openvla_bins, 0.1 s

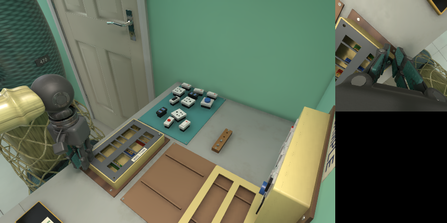R -250 140 600, 4 79 62, -98 -9 17, 17. Camera 1321, -4 -77 -64

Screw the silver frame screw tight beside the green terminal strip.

130 127 127 126 103 108 51
